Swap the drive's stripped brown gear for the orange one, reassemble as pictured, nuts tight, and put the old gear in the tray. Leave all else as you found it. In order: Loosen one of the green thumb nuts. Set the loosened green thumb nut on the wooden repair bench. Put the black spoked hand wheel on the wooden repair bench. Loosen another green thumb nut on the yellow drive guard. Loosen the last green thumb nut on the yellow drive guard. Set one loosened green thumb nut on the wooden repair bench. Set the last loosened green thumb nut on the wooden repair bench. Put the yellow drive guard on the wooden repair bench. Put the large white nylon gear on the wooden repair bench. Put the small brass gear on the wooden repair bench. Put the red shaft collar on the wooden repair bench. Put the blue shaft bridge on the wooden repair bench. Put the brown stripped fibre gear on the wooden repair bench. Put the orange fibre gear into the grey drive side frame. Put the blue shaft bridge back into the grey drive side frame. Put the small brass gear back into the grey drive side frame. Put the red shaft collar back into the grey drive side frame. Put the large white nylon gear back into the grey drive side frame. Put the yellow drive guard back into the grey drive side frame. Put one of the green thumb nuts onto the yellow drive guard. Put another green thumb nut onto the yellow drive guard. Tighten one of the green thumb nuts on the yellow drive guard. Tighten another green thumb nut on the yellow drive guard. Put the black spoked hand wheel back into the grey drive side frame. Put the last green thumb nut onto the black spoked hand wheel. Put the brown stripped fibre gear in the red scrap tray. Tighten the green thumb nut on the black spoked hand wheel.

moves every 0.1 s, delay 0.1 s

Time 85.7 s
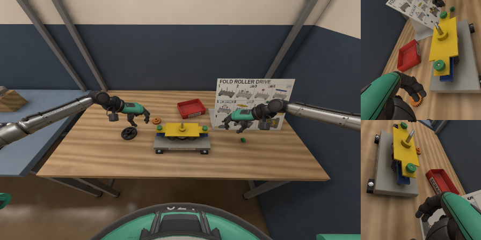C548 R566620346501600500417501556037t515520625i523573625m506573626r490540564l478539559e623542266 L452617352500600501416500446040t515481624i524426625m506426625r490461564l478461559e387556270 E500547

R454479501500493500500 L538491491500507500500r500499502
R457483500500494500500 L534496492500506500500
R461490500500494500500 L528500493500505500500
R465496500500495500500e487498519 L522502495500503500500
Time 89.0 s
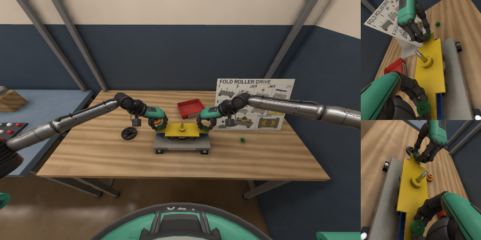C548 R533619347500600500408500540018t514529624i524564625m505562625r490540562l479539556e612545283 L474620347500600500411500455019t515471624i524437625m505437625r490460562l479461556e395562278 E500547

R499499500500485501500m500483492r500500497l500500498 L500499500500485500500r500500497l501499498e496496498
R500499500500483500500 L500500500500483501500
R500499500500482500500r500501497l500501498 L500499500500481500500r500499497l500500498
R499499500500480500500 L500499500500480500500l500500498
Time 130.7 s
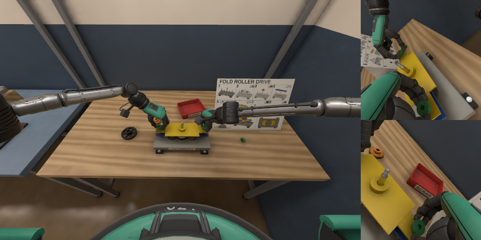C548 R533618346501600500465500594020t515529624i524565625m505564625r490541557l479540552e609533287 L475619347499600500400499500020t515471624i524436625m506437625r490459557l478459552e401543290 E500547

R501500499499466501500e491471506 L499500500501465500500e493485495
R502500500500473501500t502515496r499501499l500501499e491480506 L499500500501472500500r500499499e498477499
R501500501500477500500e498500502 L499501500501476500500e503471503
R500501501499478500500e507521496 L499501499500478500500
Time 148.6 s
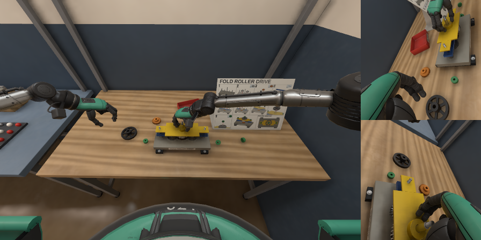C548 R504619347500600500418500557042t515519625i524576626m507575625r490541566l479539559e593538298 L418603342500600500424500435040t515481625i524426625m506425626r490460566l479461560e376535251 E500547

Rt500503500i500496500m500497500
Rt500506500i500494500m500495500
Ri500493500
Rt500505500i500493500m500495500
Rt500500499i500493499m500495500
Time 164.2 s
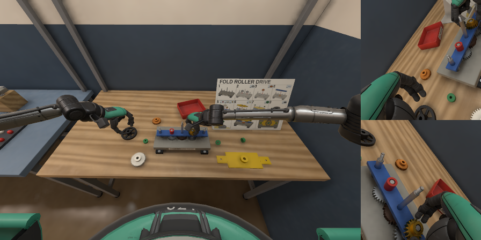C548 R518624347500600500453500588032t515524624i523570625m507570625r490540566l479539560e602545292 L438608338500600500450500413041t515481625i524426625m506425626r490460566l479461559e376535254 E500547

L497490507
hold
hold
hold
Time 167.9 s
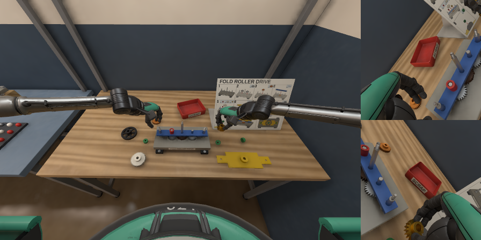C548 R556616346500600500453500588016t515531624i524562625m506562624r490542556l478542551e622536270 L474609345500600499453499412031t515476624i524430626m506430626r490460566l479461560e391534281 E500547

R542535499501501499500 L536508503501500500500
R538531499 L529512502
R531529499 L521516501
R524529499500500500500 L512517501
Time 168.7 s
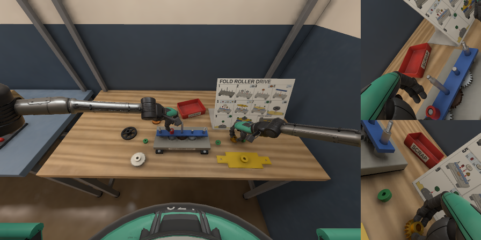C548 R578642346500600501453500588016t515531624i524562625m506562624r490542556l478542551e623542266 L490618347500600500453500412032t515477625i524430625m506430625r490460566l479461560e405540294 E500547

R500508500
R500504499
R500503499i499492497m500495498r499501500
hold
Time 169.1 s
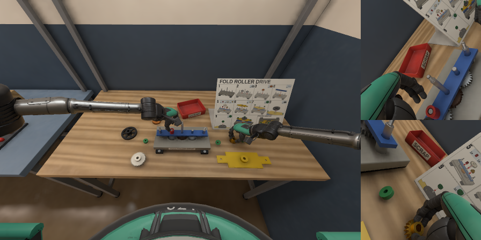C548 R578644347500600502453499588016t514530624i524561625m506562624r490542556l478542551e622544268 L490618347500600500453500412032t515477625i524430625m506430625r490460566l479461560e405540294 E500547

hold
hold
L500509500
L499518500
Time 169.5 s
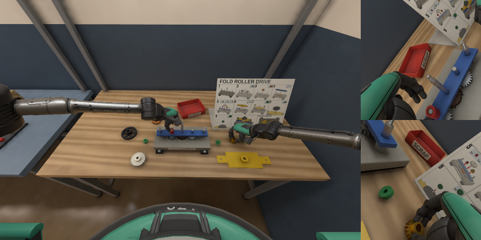C548 R578644347500600502453499588016t514530624i524561625m506561624r490543556l478542551e622544268 L490618347500600500453500412032t515477625i524430625m506430625r490460566l479461560e405540294 E500547

L500520500
L500514500e502503501
Le502501501
L500501500
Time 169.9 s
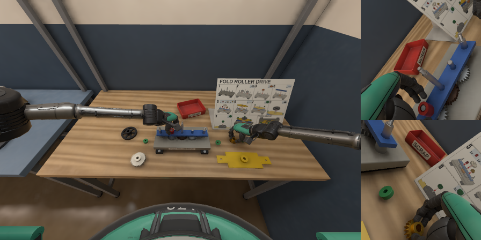C548 R578644347500600502453499588016t514530624i524561625m506561624r490543556l478542551e622544268 L490625347500600500453500412032t515477625i524430625m506430625r490460566l479461560e406544294 E500547

Rt504516495
hold
Lt500496500i500503500m500503500
Lt500494500i500505500m500505500
Lt500494500m500505500
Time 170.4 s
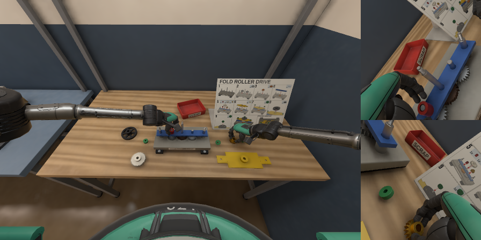C548 R578644347500600502453499588016t515530624i524561625m506561624r490543556l478542551e622544268 L490625347500600500453500412031t515476625i524430625m506430625r490460566l479461560e406544294 E500547

Lt500495500i500505500m500505500
Lt500495500i500505500m500505500
Lt500498500i500505500m500505500
Lt500498499i500501499m500501499
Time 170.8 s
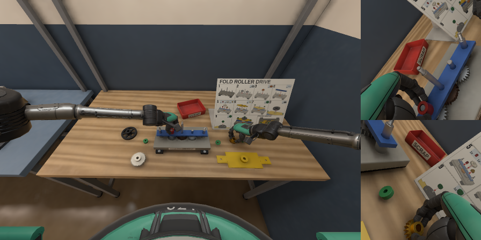C548 R578644347500600502453499588016t515530624i524561625m506561624r490543556l478542551e622544268 L490625347500600500453500412020t515471625i524436626m506436626r490460566l479461560e406544294 E500547

Lt501491497i499503499m500503498r500500499l500500499
Lt501484495i499505498m500505497r500500497l500500497
Lt502481494i499508498m500508497l501500497
Lt501483495r500500497
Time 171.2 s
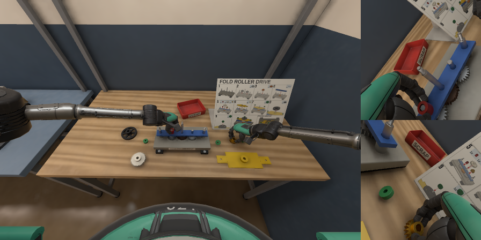C548 R578644347500600502453499588016t515530624i524561625m506561624r490543556l478542551e622544268 L490625347500600500453500412017t515469624i524437625m506437625r490460565l478461559e406544294 E500547

L500498501r500500497l501499498
L500496501t502484495l501500498
L500492501r500500497l500500498
L500487501r500500497l500500498
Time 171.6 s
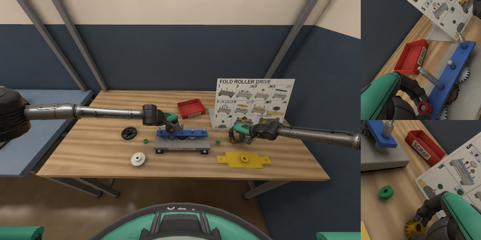C548 R578644347500600502453499588016t515530624i524561625m506561624r490543556l478542551e622544268 L490625347500600500453500412016t515469624i524438625m507437625r490460561l479460555e406544294 E500547

L500482501
L500480501r500499497l500499498
L500486500
hold
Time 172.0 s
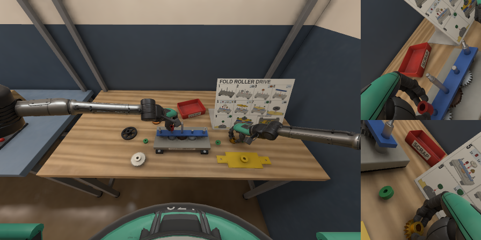C548 R578644347500600502453499588016t515530624i524561625m506561624r490543556l478542551e622544268 L490618347500600500453500412016t515468624i524438625m507437625r490460558l479460553e405541294 E500547

Li498508497r500499499l500499498
hold
L500499500
L497492500r499499499
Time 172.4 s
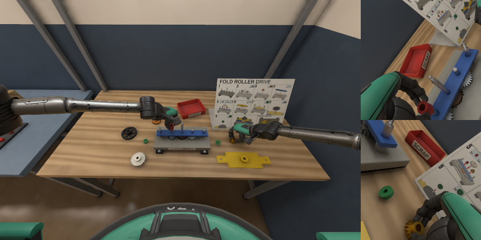C548 R578644347500600502453499588016t515530624i524561625m506561624r490543556l478542551e622544268 L490617347500600500453500412016t515469624i524438625m507437625r490459557l478459551e404540294 E500547

L492484499e492489495
L482483497e483487488
L471486494500500499500e476491480
L460492491e470494472
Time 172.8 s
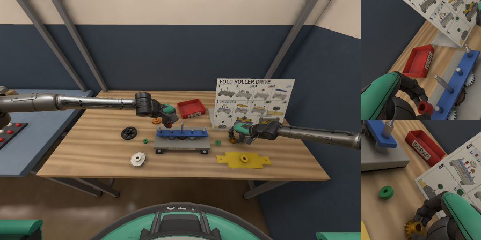C548 R578644347500600502453499588016t515530624i524561625m506561624r490543556l478542551e622544268 L486612346500600501453500412016t515469624i524438625m507437625r490458556l478458551e401537291 E500547

L452498489e467496465
L448505488e467500460
L447509489e470501458
L449520489e477504462
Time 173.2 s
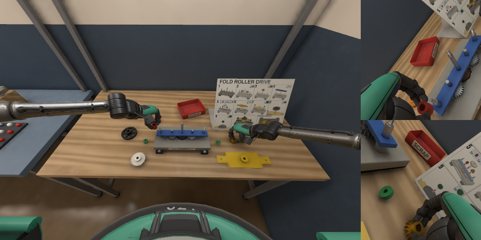C548 R578644347500600502453499588016t515530624i524561625m506561624r490543556l478542551e622544268 L468610342501600501453501412016t515469624i524437625m507437625r490458556l478458551e387535277 E500547

L453529490500500499500e483507467
L455535490e487508471
L456535490e490507475
L459532491e493504481
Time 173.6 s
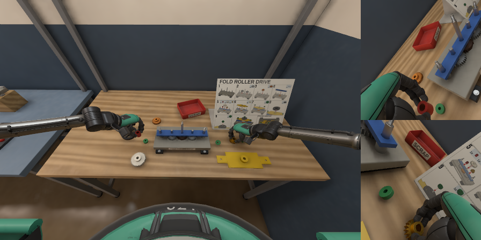C548 R578644347500600502453499588016t515530624i524561625m506561624r490543556l478542551e622544268 L447621337502600501453502412016t515469624i524438625m507437625r490458556l478458551e379538262 E500547

L463530492
L470529493
L478529495500500499500
L488526498
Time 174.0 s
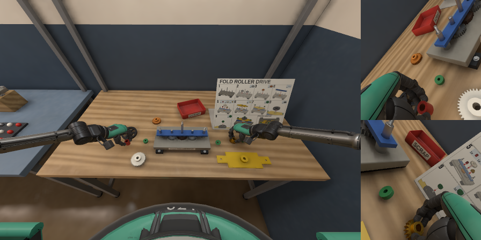C548 R578644347500600502453499588016t515530624i524561625m506561624r490543556l478542551e622544268 L432634333502600501453502412016t515469624i524438625m507437625r490458556l478458551e377539256 E500547

L495523500
L499518500
L501513500
L501507500
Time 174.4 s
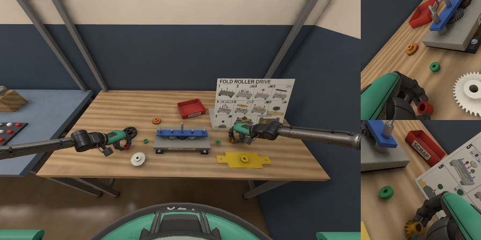C548 R578644347500600502453499588016t515530624i524561625m506561624r490543556l478542551e622544268 L428644332503600501453502412016t515469624i524438625m507437625r490458556l478458551e378542258 E500547

hold
hold
R500502499t502512497i498493499m500496499 Lt502488497i499506499m499506498r500499500
R500500499t501504499i499498500m500499500 Lt501496499i500502499m500502499
Rt500499500i500501500m500501500 Lt500501500i500499500m500499500r500501500
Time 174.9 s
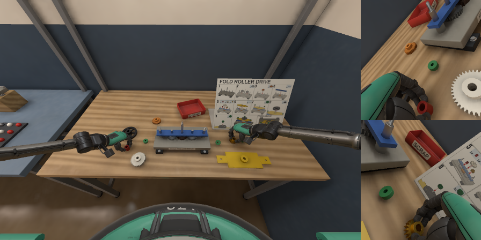C548 R578644347500600502453499588016t515530624i524561625m506562624r490543556l478542551e622544268 L429646332503600501453502412016t515469624i524437625m506437625r490458556l478458551e379543259 E500547

R500500499t500499500 L499499500t500501500i500499500r500501500
R500494500t500498500i500502500m500502500 L499492500t500502500i500498500m500498500
R499486500t500498500i500502500m500502500 L500483500500499500500t500502500i500498500m500497500
R496477500500504500500t500494500i500506500m500506500r500499501l500499501 L505475502500496500500t500506500i500494500m500494500r500500501l500501501
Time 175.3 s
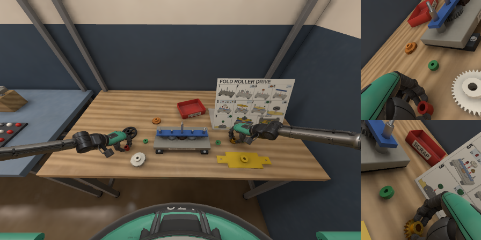C548 R578643346500600501453499588020t515528624i524563625m506563624r490543556l478542551e622544267 L428644332503600501453502412020t515471624i524436625m506436625r490458556l478458551e378543258 E500547

R490472500500507501500t500489500i500512500m500512500r500500503e505491492 L512470504500493500500t500511500i500489500m500489500r500502503l501503503
R480469501500509501500m500511501r500499504l501498505 L523469507499491500500t500510500i500490500m500490500r500501506l500501504
R470468501499510501500l501499504 L531469510499489499500t500507500r500501504l500501503e503495511
R464467501499512501500i500503500r501497504l501499506 L538468512499488499500r500500503l500500506
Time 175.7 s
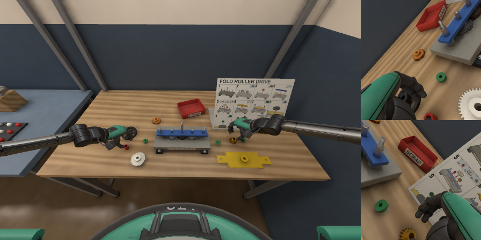C548 R574632347499600501461499592040t515519624i524574625m506574625r490542559l478540552e624541265 L433633334503600501461502408039t515480624i524426625m506426625r490460559l478461553e377541256 E500547

R461466502499512502500m500501500r500498504 L541466513500488499500r500500502
R460466501499512502500m500501500l500499504 L542466512499488500500i500499500r500500502l501500504
R460467501500512501500r500500502l500500502 L541467512499488500500r500500502
R461475501500512501500r500500502 L540474512500489499500r500500502
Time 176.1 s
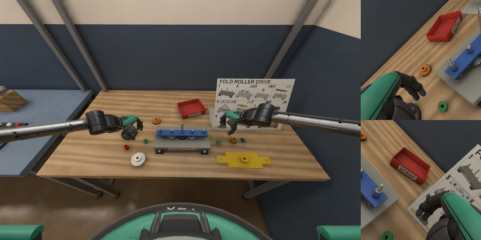C548 R558618347497600500477499597045t515517624i524577625m506576625r490540563l479539558e623540268 L450619339504600500478501402044t515483624i524424625m506423625r490460563l478461559e381539265 E500547

R462484501499511501500r500500502 L539483512500490499500r500500502e523498536
R464492501499509501500e482500527 L536493511499491500500r500500502
R468498501500507501500e481501525 L532498510499492500500
R473501501500506501500 L527501508500494500500
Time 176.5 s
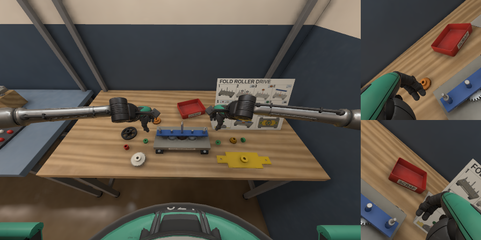C548 R542611347496600500493500600045t515516624i524577625m506577625r490540566l478539559e616540278 L466611344505600500493500400045t515483624i524423625m506423625r490460565l479461559e390539280 E500547

R479503499500505501500 L521503505500495500500
R488502499500503500500 L511502502
L504500501
hold
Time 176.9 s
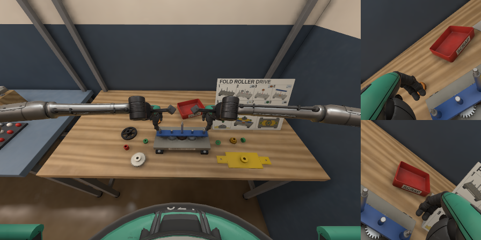C548 R533612347495600500500500600045t515516624i524577625m506577625r490540566l478539560e610542285 L475612346505600500500500400045t515483624i524423625m506423625r490460566l479461559e397541287 E500547

hold
R500513500 L499514499
R500526500 L499527499
R500530499 L500531500
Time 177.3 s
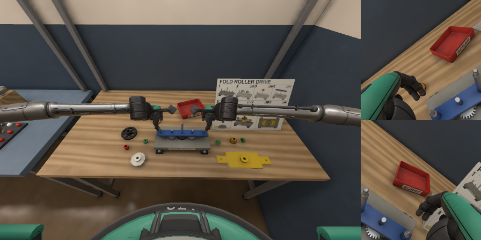C548 R533613347495600500500500600045t515516624i524577625m506577625r490540566l478539560e610542286 L475614347505600500500500400045t515483624i524423625m506423625r490460566l479461559e398542288 E500547

R500526499 L501526500
R500522499e496508502 L500522499
R500518499e497505502 L499519499
R500513500 L500515500
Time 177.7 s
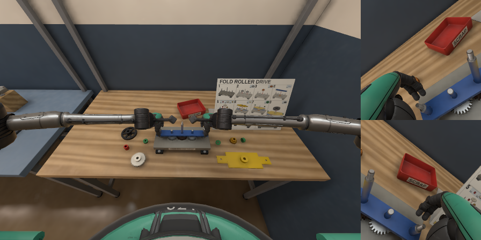C548 R533625347495600500500500600045t515516624i524577625m506577625r490540566l478539560e608547286 L475626347505600500500500400045t515483624i524423625m506423625r490460566l479461559e400547288 E500547

R500511500 L500511500
L500506500
R500502499
hold
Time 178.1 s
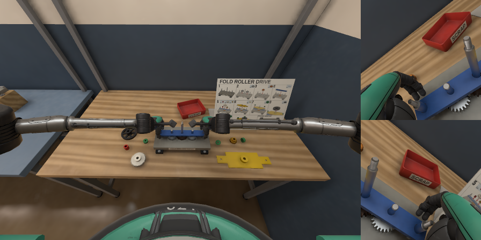C548 R533630347495600500500500600045t515516624i524577625m506577625r490540566l478539560e607549287 L475631347505600500500500400045t515483624i524423625m506423625r490460566l479461559e401550288 E500547

hold
Rt500503500i500497500m500497500 Lt500497500i500502500m500503500
Rt500505500i500495500m500495500 Lt500495500i500505500m500505500
Rm500495500
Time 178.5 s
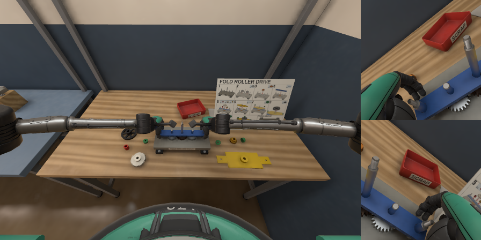C548 R533630347495600500500500600043t515518624i524575625m506575625r490540566l478539560e607549287 L474631347505600500500500400043t515482624i524424625m506425625r490460566l479461559e401550289 E500547

Rt500504500i500495500m500495500 Lt500495500i500505500m500505500
Rt500504500i500495500m500495500 Lt500496500i500504500m500505500
Ri500495500m500495500 Lt500496500i500504500m500505500
Rt500502500i500499500m500499500 Lt500498500i499501500m500501500
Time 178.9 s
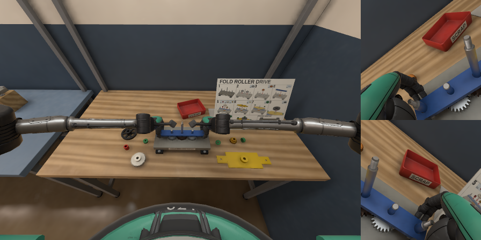C548 R533629347495600500500500600033t515521624i524570626m506570626r490540566l478539560e607549287 L474631347505600500500500400033t515478625i524430625m506430626r490460566l479461559e401550288 E500547

Rt501509498i499497499m500497498r500501498l501500498 Lt501491498i499503499m500503498r500500499l500500499
Rt501516496i499494498m500494497r500500497 Lt501484496i499506498m500506497r500500497l500500497
Rt502517496i499493498m499493497l501500497 Lt502482495i499507498m500508497l501500497
Rt501517496i499491498m499491497r500500497 L500499500t501483496i499508499m499509498r500500497
R500498500r500500497l501500498 L500498500r500500497l501499498
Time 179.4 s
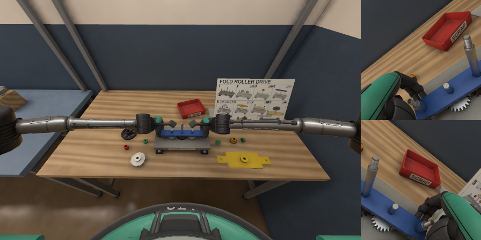C548 R533630347495600500500500600031t515523624i524570625m506569625r490540563l479539557e607549287 L474631347505600500500500400031t515476624i524430625m507430625r490460563l479461557e401550288 E500547

R500495500l500500498 L500496500l500500498
R500491500r500500497l500500498 L500491500m500509497r500500497l500500498e499493501
R500486500 L500486499r500500497l500500498e497491500
R500479500r500501497l500501498 L500479499e495489499
